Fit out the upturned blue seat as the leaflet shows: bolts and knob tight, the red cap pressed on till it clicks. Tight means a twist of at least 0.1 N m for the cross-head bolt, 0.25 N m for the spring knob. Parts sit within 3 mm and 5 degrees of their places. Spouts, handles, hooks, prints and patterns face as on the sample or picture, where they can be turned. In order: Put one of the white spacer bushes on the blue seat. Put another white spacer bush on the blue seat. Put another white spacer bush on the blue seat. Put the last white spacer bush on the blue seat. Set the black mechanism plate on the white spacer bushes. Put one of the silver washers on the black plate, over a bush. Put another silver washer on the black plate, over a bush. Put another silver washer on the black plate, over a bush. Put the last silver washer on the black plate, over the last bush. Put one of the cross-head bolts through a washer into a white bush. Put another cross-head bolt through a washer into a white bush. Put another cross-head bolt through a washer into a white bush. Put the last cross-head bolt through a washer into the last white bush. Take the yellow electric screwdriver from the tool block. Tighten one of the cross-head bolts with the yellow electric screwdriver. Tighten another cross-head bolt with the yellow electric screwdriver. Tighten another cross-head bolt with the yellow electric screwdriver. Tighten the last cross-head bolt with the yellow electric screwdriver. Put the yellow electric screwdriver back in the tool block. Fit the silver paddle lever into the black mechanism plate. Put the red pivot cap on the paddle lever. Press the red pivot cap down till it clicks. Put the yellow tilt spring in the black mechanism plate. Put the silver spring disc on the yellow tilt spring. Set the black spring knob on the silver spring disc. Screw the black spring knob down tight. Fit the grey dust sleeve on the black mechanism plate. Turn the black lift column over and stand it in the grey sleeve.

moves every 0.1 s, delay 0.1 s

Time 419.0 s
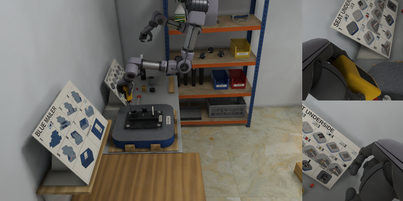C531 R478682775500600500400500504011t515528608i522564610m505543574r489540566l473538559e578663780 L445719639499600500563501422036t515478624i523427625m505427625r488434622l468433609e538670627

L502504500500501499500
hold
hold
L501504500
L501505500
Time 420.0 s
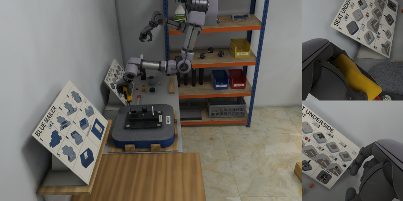C531 R478682775500600500400500504011t515528608i522564610m505543574r489540566l473538559e578663780 L444720639500600500563501422035t520477624i523426626m505428625r488434622l468433609e538670627

hold
hold
L499500500
hold
hold
L500499500500499500500t500461484
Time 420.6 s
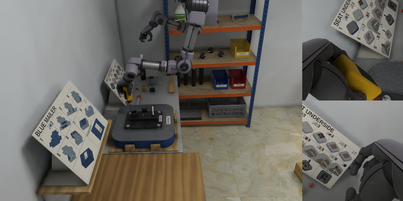C531 R478682775500600500400500504011t515528608i522564610m505543574r489540566l473538559e577663780 L445720639500600500564500423035t517478624i523427626m505428625r488434622l468433609e538670627

L500498500500496500500
L500498500500495500500
L499498500500496501500
L499497500500498501500
hold
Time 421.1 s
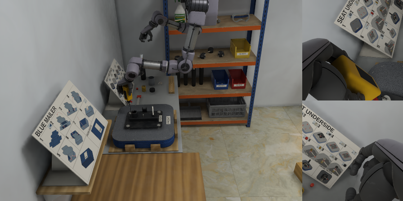C531 R478682775500600500400500504011t515528608i522564610m505543574r489540566l473538559e577663780 L445720639500600500569501428036t514477624i523427626m505427625r488434622l468433609e539670628

hold
L499498500500498500500
L499498500500496500500
L499497500500496500500
L499497499500497500500
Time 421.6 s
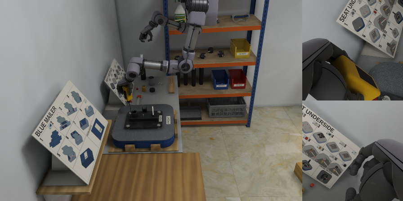C531 R478682775500600500400500504011t515528608i522564610m505543574r489540566l473538559e577663780 L445720640500600501572501430036t513477624i523427626m505426625r488434622l468433609e540671629

L499497499500498501500t506462485m500517494
hold
L500499500
hold
Lt508462485
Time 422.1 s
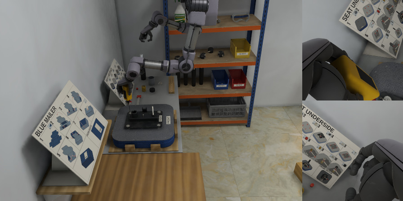C531 R478682775500600500400500504011t515528608i522564610m505543574r489540566l473538559e577663780 L445719640499600501574501433035t512477624i523427626m505426625r488434622l468433609e541671629

hold
hold
L500498500
L500496500
L500493500
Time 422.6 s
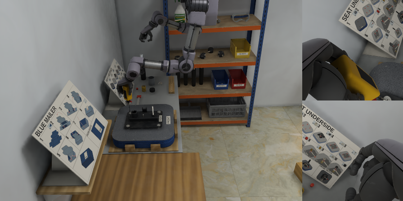C531 R478682775500600500400500504011t515528608i522564610m505543574r489540566l473538559e578663780 L445719640499600501574501433036t513477624i523427626m505426625r488434622l468433609e541671629

L500491500
L499489500
L499487499
L500491499
L500496500t508461485
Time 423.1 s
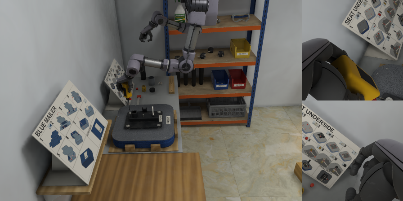C531 R478682775500600500400500504011t515528608i522564610m505543574r489540566l473538559e578663780 L445714639499600501574501433036t513477624i523427626m505426625r488434622l468433609e541671629

hold
hold
L499493500
L500486500
L499477499
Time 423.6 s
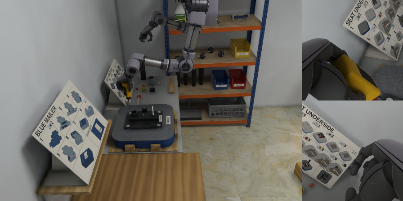C531 R478682775500600500400500504011t515528608i522564610m505543574r489540566l473538559e577663780 L445712640499600501574501433036t516478624i523427626m505427625r488434622l468433609e541671629

L497472498500499499500t505461484m499515495
L485475493500493499500
L472485488500487500500
L464492484500484500500
L461497483500483500500
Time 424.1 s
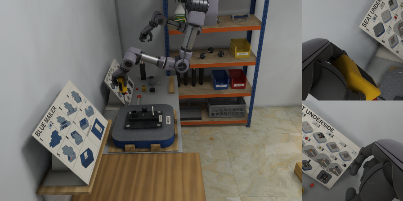C531 R478682775500600500400500504011t515528608i522564610m505543574r489540566l473538559e578663780 L437701636500600501582501443036t516478624i523427626m505427625r488434622l468433609e535669628

L460499483500483500500
L461499483499483500500
L463498484499483501500
L468499487500485501500
L475500489500489500500
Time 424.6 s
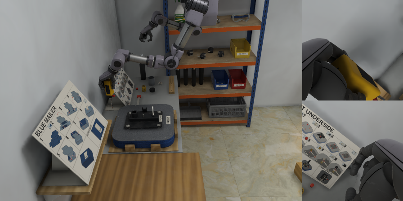C531 R478682775500600500400500504011t515528608i522564610m505543574r489540566l473538559e578663780 L416701628500600500596500470036t516478624i523427626m505427625r488434622l468433609e519663629

L480499491499491500500
L489499496
hold
Lt504461485i498526491
L500499499500500501500
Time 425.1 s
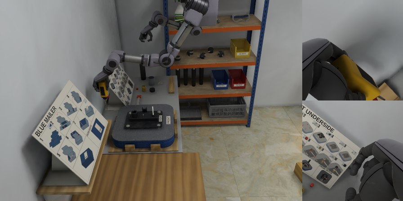C531 R478682775500600500400500504011t515528608i522564610m505543574r489540566l473538559e578663780 L409701625500600500598500480036t516478624i523427626m505427625r488434622l468433609e512659630

hold
hold
hold
R500504500e500504500 L500503500e500504500
R500512500e500512500 L500511500e500511500
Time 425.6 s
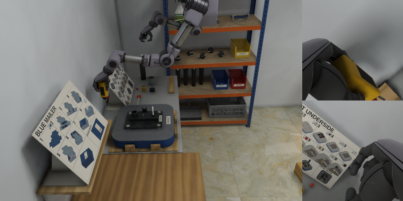C531 R478682775500600500400500504011t515528608i522564610m505543574r489540566l473538559e577663780 L409701625499600500598501481036t514478624i523427625m505427625r488434622l468433609e512659629

R500520500e500519499 L500519500e500518500
R500525500e501522498 L500524500e500521500
R500525500e501522497 L499524500e500521500
R500521500e500521499 L500521500e500520500
R499519500e500520500 L499518500e499520500
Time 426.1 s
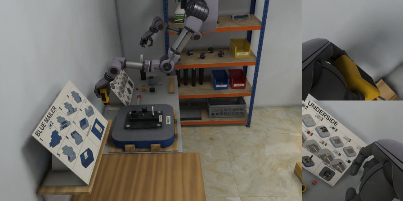C531 R478694775500600500400500504011t515528608i522564610m505543574r489540566l473538559e578673779 L409713625500600500598500480036t514478624i523427625m505427625r488434622l468433609e512668629

R499519500e500520500 L500518500e499520500
R500521500e500521500 L500519500e500520500
R500519500e500520500 L500518500e500520500
R500516500e498520503 L499515500e499520500
R499508500e497514504 L499507500t506460484e499515500
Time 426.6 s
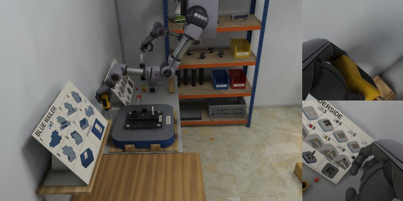C531 R478703775500600500400500504011t515528608i522564610m505543574r489540566l473538559e578683779 L409723625500600500598500480036t514478624i523427625m505427625r488434622l468433609e513679630

R499502500
hold
hold
hold
L494499497500497500500
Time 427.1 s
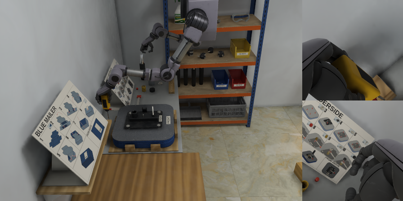C531 R478705775500600500400500504011t515528608i522564610m505543574r489540566l473538559e577687780 L409725625499600500598500480036t514478624i523427625m505427625r488434622l468433609e512683630

L487499494500494500500
L480498491500491500500
L478497490500489499500
L480487491500490500500
L484479493500492500500
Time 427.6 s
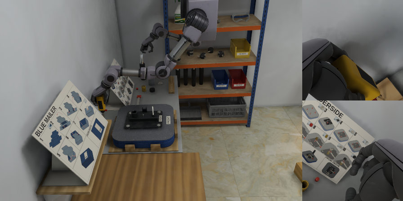C531 R478705775500600500400500504011t515528608i522564610m505543574r489540566l473538559e577687780 L402725622501600500600499493036t514478624i523427625m505427625r488434622l468433609e505678630

L492487496
L497501499
L501509500
L500509500
L500505500
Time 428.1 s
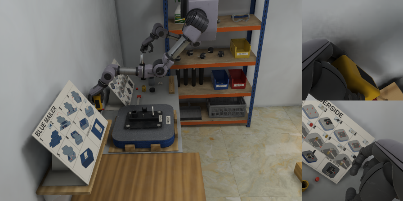C531 R478705775500600500400500504011t515528608i522564610m505543574r489540566l473538559e577687780 L398722620501600500600499500036t514478624i523427625m505427625r488434622l468433609e501675630

Lt507460484m499515495
hold
hold
hold
L499499500
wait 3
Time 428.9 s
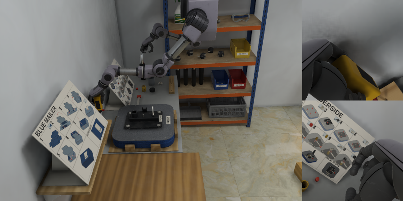C531 R478705775500600500400500504011t515528608i522564610m505543574r489540566l473538559e577687780 L398723620501600500600499500036t516478624i523427625m505427625r488434622l468433609e502675630

hold
L499501499
L498503499
L498504499
L499505499
L500505500
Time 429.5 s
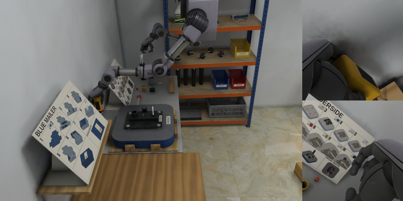C531 R478705775500600500400500504011t515528608i522564610m505543574r489540566l473538559e577687780 L397725620501600500600499500036t516478624i523427625m505427625r488434622l468433609e501674630

L500505500
L500505500
L499505500
L499504500
L500504500
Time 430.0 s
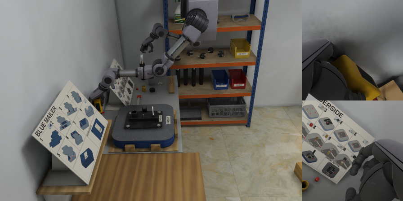C531 R478705775500600500400500504011t515528608i522564610m505543574r489540566l473538559e577687780 L397728620501600500600499500036t516478624i523427625m505427625r488434622l468433609e501674630

L500503500
hold
hold
hold
L500503500
L500509500
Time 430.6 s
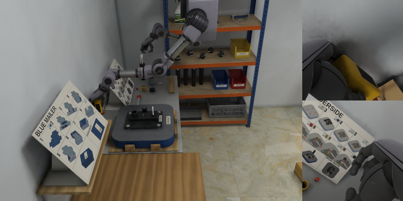C531 R478705775500600500400500504011t515528608i522564610m505543574r489540566l473538559e577687780 L397729620501600500600499500036t516478624i523427625m505427625r488434622l468433609e501674630

L500516500
L499519499t505460484
L499521499
L499520500
L500515500
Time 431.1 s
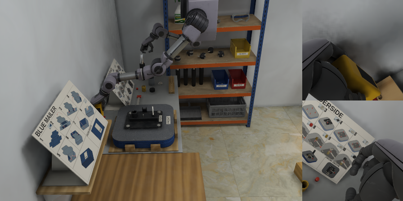C531 R478705775500600500400500504011t515528608i522564610m505543574r489540566l473538559e577687780 L397738620501600500600499500036t515478624i523427625m505427625r488434622l468433609e499672631

L500508500
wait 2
L500500500
hold
L500501500t503469490i499520494m499511497
Lt501489498i500507499m500504499
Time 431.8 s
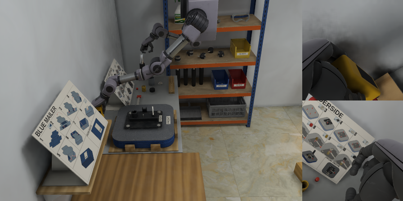C531 R478705775500600500400500504011t515528608i522564610m505543574r489540566l473538559e577687780 L397743620501600500600499500036t515478624i523427625m505427625r488434622l468433609e497671631

Lt500501500i500499500m500499500
Lr500499500l500499500
Li500499500m500499500r500498500l500498500
Lt501500500i500499500m500499500r500498500
Lt501502500i500497500m500497500r500496500l499496500
L500500500t500507500i501494500m500493500r499492500l498492500
Lt500510500i501491500m500491500r499488500l498489500
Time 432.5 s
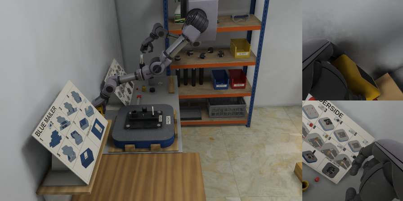C531 R478705775500600500400500504011t515528608i522564610m505543574r489540566l473538559e577687780 L397743620501600500600499500042t515481624i523424626m505424625r487432622l467431609e497671631

Lt500509500i501491500m500490500r499487500l498489500
Lt500505500i500495500m500494500r499490500
L500500500i500499500m500498500l499495500
Li500501500m500501500
Lm500502500
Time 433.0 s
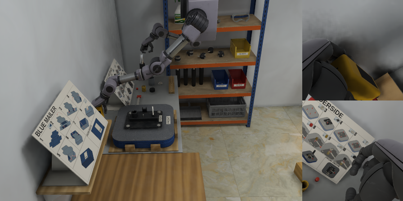C531 R478705775500600500400500504011t515528608i522564610m505543574r489540566l473538559e577687780 L397743620501600500600499500062t515491625i524414626m505413625r486416622l464417609e497671631

hold
Lt500499500
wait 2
L500498500
L500489500
L500478500
L500466500
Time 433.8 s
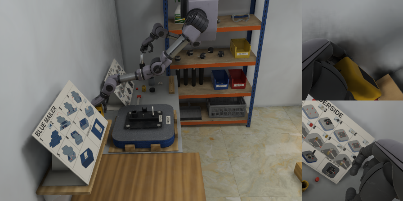C531 R478705775500600500400500504011t515528608i522564610m505543574r489540566l473538559e577687780 L397740620500600500600500500060t515491625i524415626m505415625r486415622l464415610e498672631

L500458500
L500452499
L503452497500499500500
L518470488500497500500
L535493478501496500500
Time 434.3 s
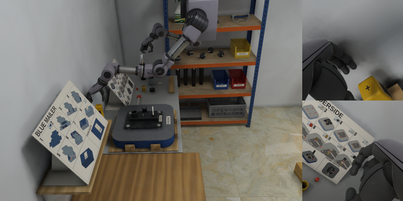C531 R478705775500600500400500504011t515528608i522564610m505543574r489540566l473538559e577687780 L398718619500600500600500500060t515491625i524415626m505415625r486415622l464415610e502675630

L546504473501496500500
L548505475500497501500
L548502481500498501500
L552500485
L552496490500500500500
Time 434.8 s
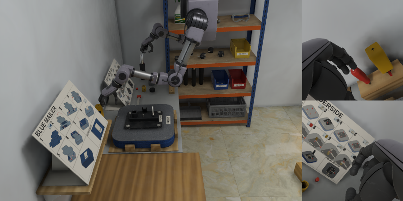C531 R478705775500600500400500504011t515528608i522564610m505543574r489540566l473538559e577687780 L423717606498600500600502507060t515491625i524415626m505415625r486415622l464415610e523687618

L551493495500501500500
L553490500500502499500
L551489504500503499500
L549488508500504499500
L548487511500505498500
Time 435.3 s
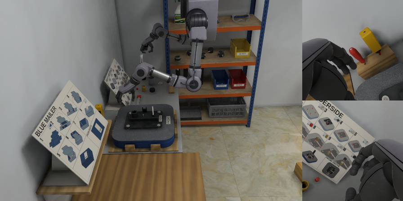C531 R478705775500600500400500504011t515528608i522564610m505543574r489540566l473538559e577687780 L450712605498600499600502504060t515491625i524415626m505415625r486415622l464415610e549691605

L540487511501505498500
L531489510501504498500
L523492508501503499500
L516495506501503499500
L508498503
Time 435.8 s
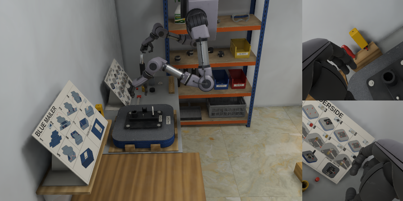C531 R478705775500600500400500504011t515528608i522564610m505543574r489540566l473538559e577687780 L468706609499600500600501496060t515491625i524415626m505415625r486415622l464415610e567688597

hold
hold
hold
B500501501
B501507510
B502518527
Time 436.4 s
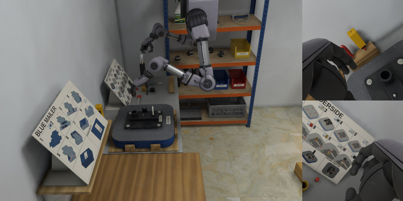C531 R478705775500600500400500504011t515528608i522564610m505543574r489540566l473538559e577687780 L470706610500600500600500495060t515491625i524415626m505415625r486415622l464415610e569687595

B503530545
B503539556
B504542560
B504540558
B503533548
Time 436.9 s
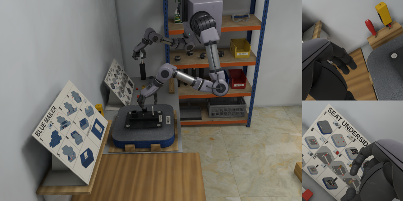C531 R461705738500600500401500486011t515528608i522564610m505543574r489540566l473538559e561687764 L484706574500600500599500514060t515491625i524415626m505415625r486415622l464415610e582687580

B502521531
hold
hold
hold
hold
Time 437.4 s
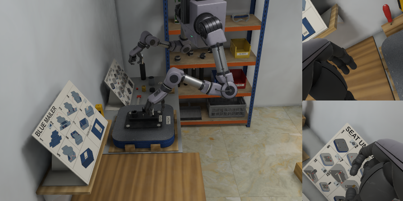C531 R457705722500600500402500478011t515528608i522564610m505543574r489540566l473538559e552687752 L492706561500600501598500521060t515491625i524415626m505415625r486415622l464415610e591687572

hold
hold
hold
R498500497500504500500t500496500i500504500
R496501494500508500500t500494500i501506500
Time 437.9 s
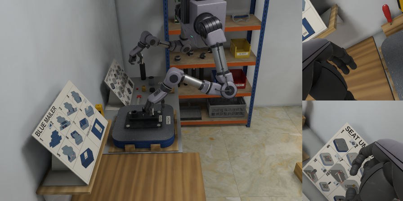C531 R457705722500600500402500479011t515528608i522564610m505543574r489540566l473538559e552687753 L492706561500600500598500521060t515491625i524415626m505415625r486415622l464415610e591687572

R495508491500510500500
R495517491501511500500
R496532493501509500500
R498544496500505500500
R499550499500503500500
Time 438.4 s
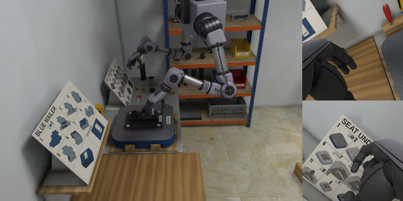C531 R454716718500600500400500496020t515522608i523570610m505543574r489540566l473538559e553694731 L492706560500600500598500521060t515491625i524415626m505415625r486415622l464415610e591687573

R499552499500502501500
R499552498500502501500
R500551498500503501500
R499550499
R499552498500502500500
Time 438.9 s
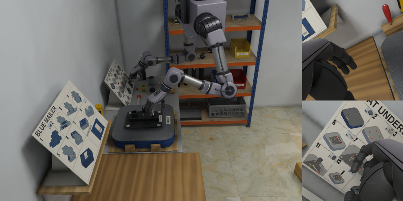C531 R454743717500600500400500500020t515522608i523570610m505543574r489540566l473538559e559695724 L492706561500600500598500521060t515491625i524415626m505415625r486415622l464415610e591687572

R498550499501503500500
R498547499
R500540498500502501500
R500532499
R500522500500501500500
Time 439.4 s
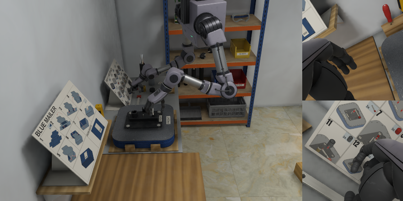C531 R453766716500600500400500504020t515522608i523570610m505543574r489540566l473538559e555696720 L492706561500600500598500521060t515491625i524415626m505415625r486415622l464415610e591687572

R499514500500501500500
R499507500
hold
hold
hold
R501506499i500499500
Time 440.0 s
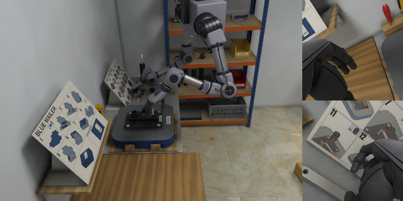C531 R453773716500600500400500505020t515522608i523570610m505543574r489540566l473538559e553696718 L492706561500600500598500521060t515491625i524415626m505415625r486415622l464415610e591687572

R501512497t501503500i500497499m500500499r500500499
R501518496t500501500i500499500m500500501r500499500
R500522497t500501500i500499500m500501500
R500523498t500503499i500497499m500500499r500500499l500500499
R500520499t500499500i500499500m500500499r500501500l500499500
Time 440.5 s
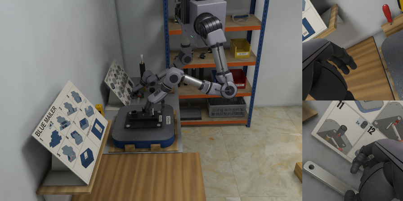C531 R453780715500600500400500505018t516523608i523569609m505543574r489540566l473538559e550696717 L492706561500600500598500521060t515491625i524415626m505415625r486415622l464415610e591687572

R500513500t500500501i500501500m500500501
R501507500i500502501m500500501r500500501
R500503500
hold
hold
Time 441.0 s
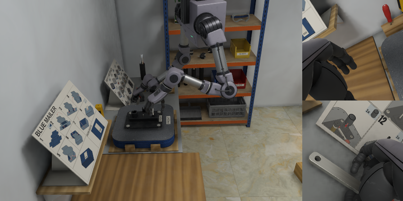C531 R453786715500600500400500505017t516524609i523569610m505544574r489540566l473537559e546696716 L492706561500600500598500521060t515491625i524415626m505415625r486415622l464415610e591687572

hold
Rt500504500i500497500
Rt500506500i500495500
Rt500505500
Ri500495500
R500501501t500496500i500495500
Ri500495500
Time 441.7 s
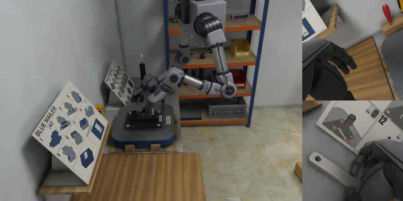C531 R453787715500600500400500505009t516529608i522563610m505544574r489540566l473537559e546696716 L492706561500600500598500521060t515491625i524415626m505415625r486415622l464415610e591687572

Ri500495500
R501501500i500495500
Rt500502499i500499499
R501502500t501507498i500496497m500500498r500500498l500501499
Rt501511497i500493495m500500497r500500497l500500497
